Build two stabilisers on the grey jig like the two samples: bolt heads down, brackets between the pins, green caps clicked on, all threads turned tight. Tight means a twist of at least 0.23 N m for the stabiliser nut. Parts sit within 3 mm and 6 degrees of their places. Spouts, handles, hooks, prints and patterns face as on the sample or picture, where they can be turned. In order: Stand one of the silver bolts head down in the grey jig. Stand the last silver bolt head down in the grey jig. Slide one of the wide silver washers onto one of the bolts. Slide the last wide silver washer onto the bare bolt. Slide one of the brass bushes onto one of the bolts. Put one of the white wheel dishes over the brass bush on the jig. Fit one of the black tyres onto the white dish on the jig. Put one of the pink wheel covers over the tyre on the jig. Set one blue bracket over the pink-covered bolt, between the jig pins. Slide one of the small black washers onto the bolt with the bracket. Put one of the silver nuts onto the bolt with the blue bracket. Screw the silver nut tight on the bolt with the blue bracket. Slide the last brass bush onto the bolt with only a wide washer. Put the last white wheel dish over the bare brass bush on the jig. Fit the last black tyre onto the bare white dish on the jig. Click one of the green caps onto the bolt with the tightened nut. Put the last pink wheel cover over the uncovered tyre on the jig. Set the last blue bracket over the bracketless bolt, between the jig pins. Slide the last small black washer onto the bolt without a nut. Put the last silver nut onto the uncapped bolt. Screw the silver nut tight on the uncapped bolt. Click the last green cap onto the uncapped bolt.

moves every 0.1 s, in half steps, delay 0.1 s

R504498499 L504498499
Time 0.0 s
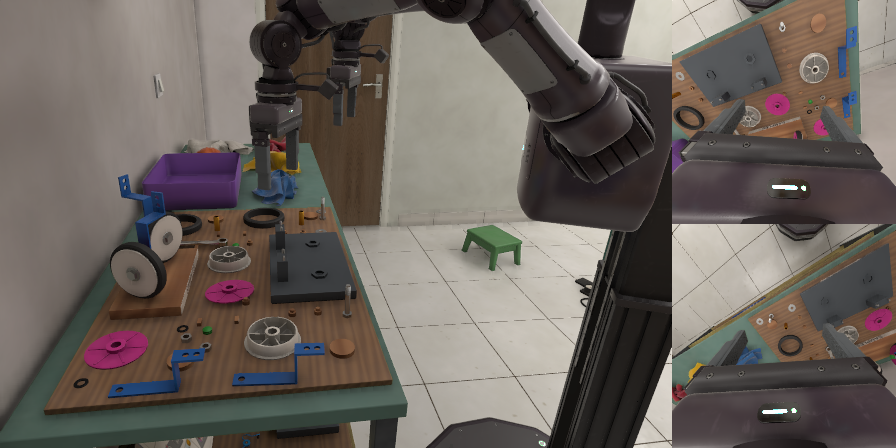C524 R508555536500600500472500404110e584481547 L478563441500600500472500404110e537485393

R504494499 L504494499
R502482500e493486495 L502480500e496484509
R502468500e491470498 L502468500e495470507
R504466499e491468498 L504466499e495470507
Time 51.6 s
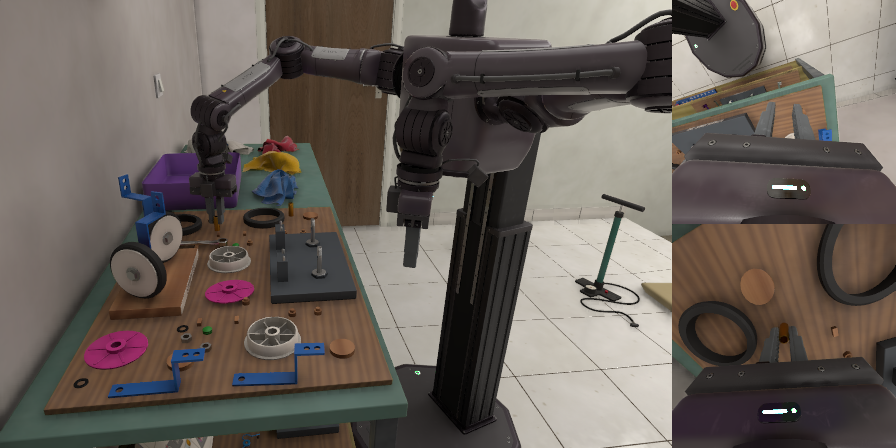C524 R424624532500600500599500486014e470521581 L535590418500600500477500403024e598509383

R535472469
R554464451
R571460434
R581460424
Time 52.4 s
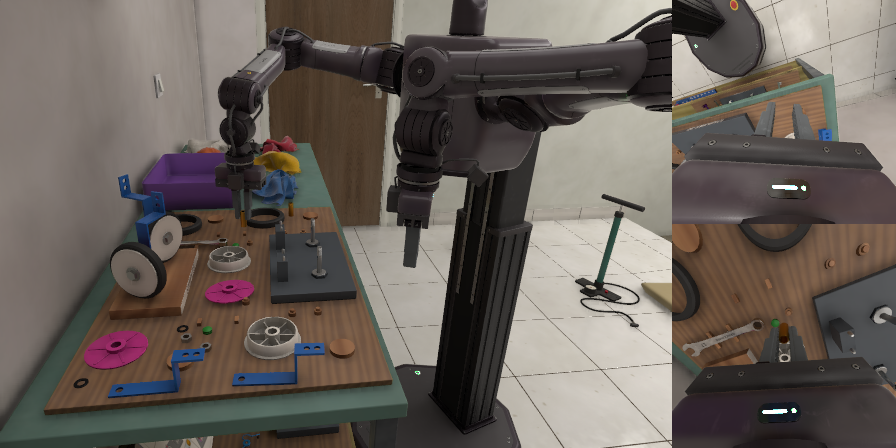C524 R451609505500600500599500486014e469513571 L535590418500600500477500403024e598508383

R588460418e500458427
R587462420e504464424
R585462421e506476422
R587462420e515468416
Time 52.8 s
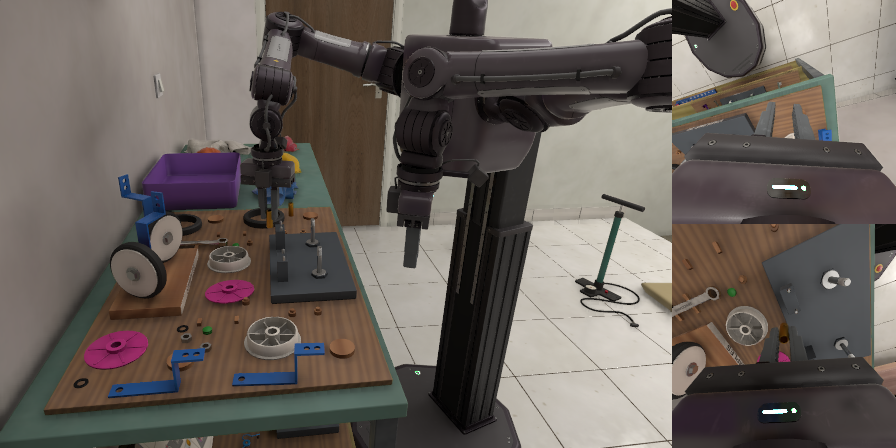C524 R470601487500600500599500486014e469505554 L535590418500600500477500403024e598508383

R583466423e522464414
R576474431e522480423
R566484439e520496431
R549498456e514504446
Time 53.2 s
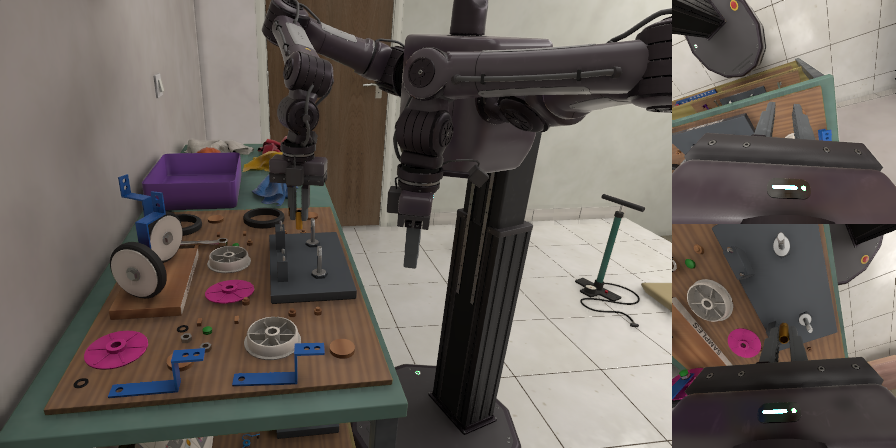C524 R488595470500600500599500486014e474500537 L535590418500600500477500403024e598508383

R532510474
R514512489
R504508499
R500502502
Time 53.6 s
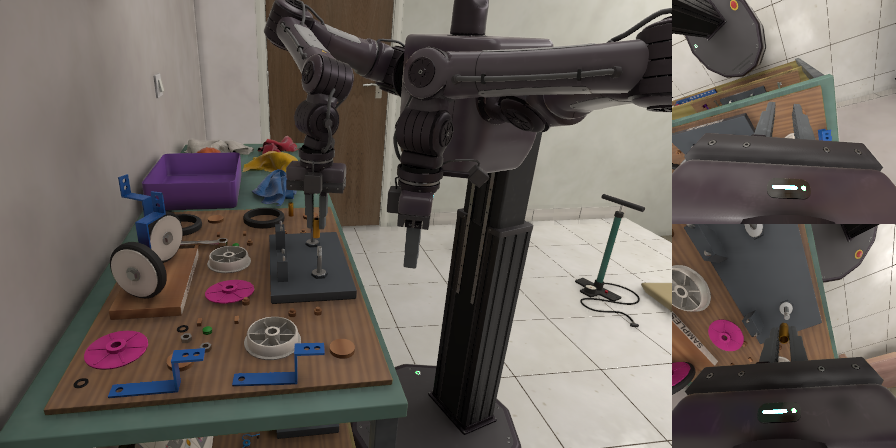C524 R494596464500600500599500486014e475501532 L535590418500600500477500403024e597508383

hold
hold
hold
hold
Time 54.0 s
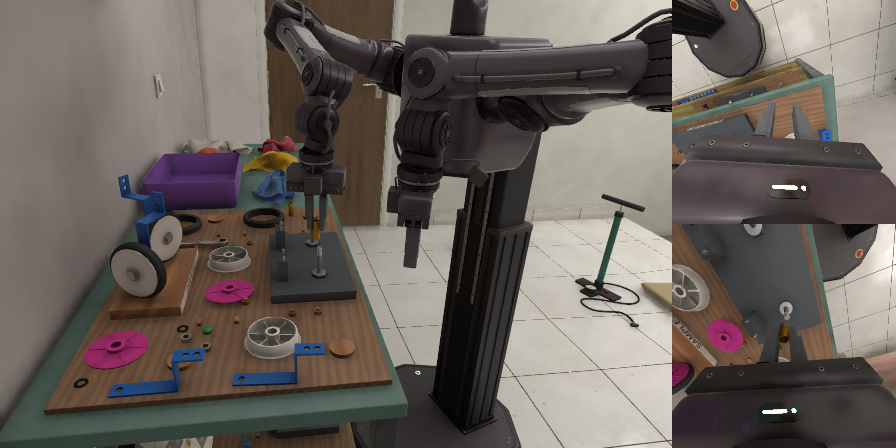C524 R494597464500600500599500486014e475502531 L535590418500600500477500403024e597508383

R499498506
hold
hold
hold
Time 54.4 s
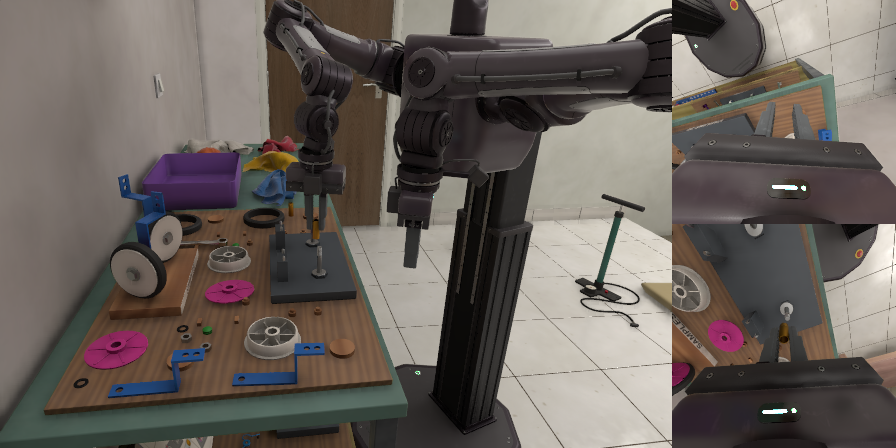C524 R493597464500600500599500486014e475502532 L535590418500600500477500403024e597508383

R505502503
R507506507
R510514508
R510522510
R508524509
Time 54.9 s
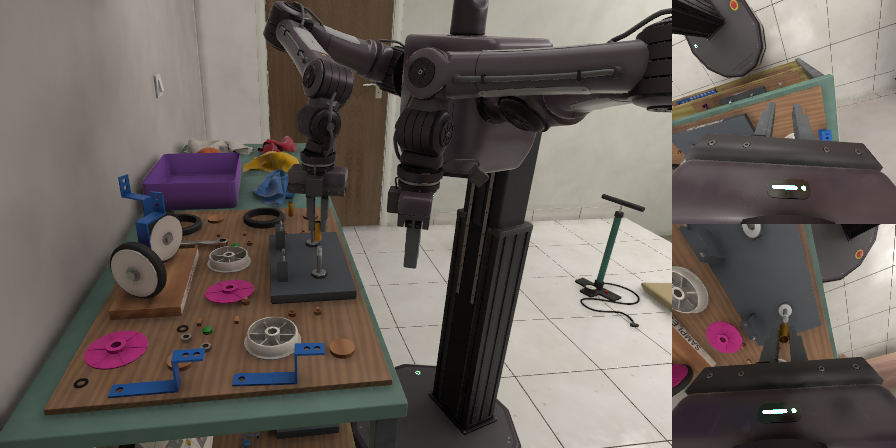C524 R495599465500600500599500486014e475504532 L535590418500600500477500403024e597508383

R503520504
R500512502
R500506502
hold
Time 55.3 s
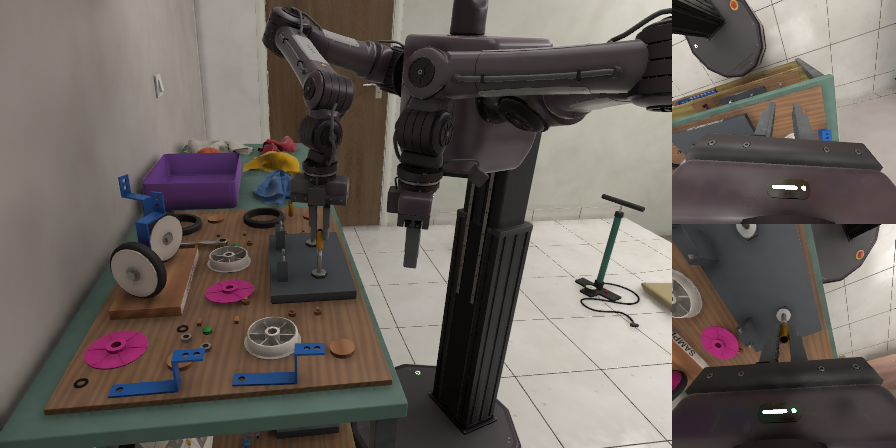C524 R495603466500600500599500486014e474505531 L535590418500600500477500403024e597508383

hold
R501498504
hold
hold
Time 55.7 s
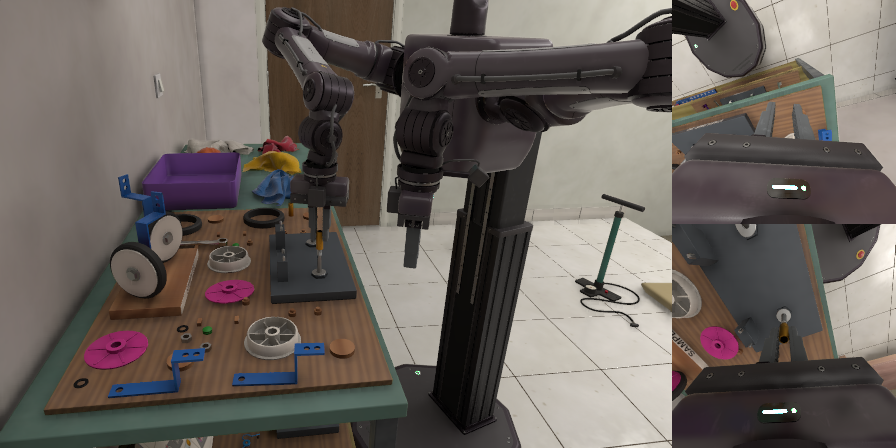C524 R495603466500600500599500486014e474506531 L535590418500600500477500403024e597508383

R500502502
R500508502
R503520504
R503530504
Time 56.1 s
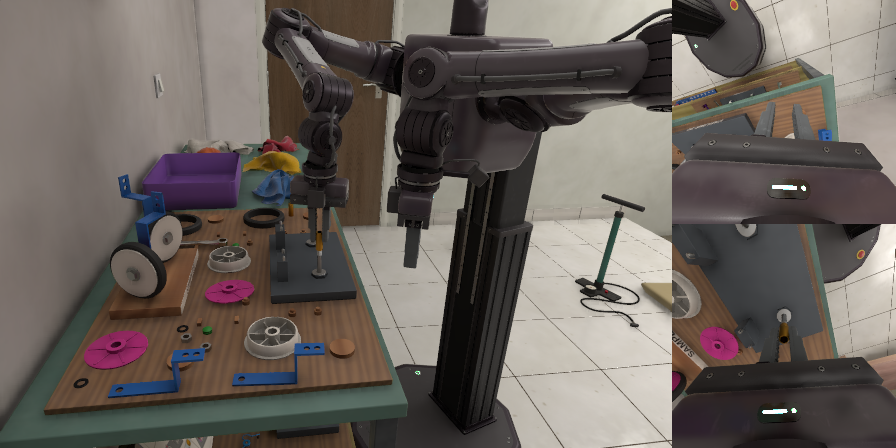C524 R495605466500600500599500486014e474507530 L535590418500600500477500403024e597508383

R500540502
R500544502e501520486
R503538504
R501528504500500502512
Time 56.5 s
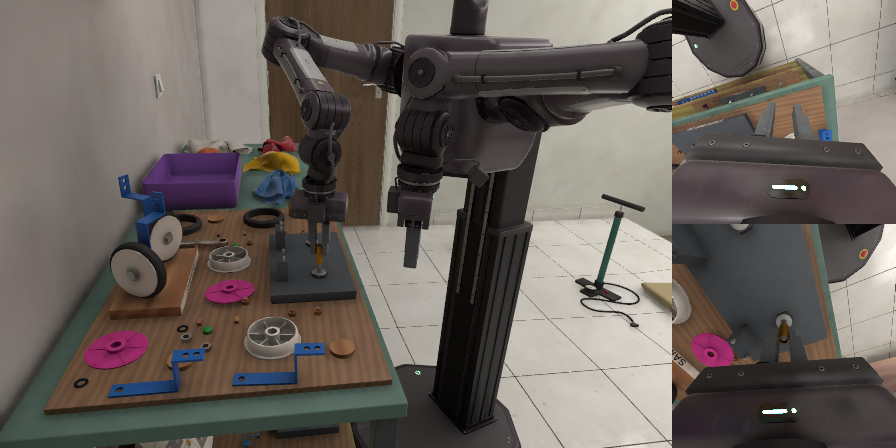C524 R495614466500600500599500486014e474511528 L535590418500600500477500403024e597508383

R501516504
R501506504
R500502502
hold
